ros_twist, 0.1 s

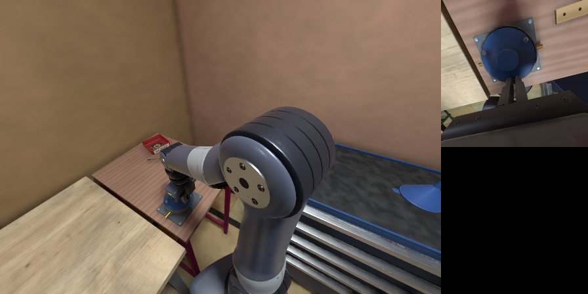R 375 114 80, 1 0 -100, 61 -79 1, 8. Base. Camera 19 121 612, 71 -30 -64, -39 -92 0

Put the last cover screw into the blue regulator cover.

twist: {linear: {x: -0.006, y: -0.004, z: -0.028}, angular: {x: 0.00, y: 0.00, z: 0.00}}
gripper: {position: 0.000}
cmd_vel: {linear: {x: 0.000, y: 0.000}, angular: {z: 0.00}}
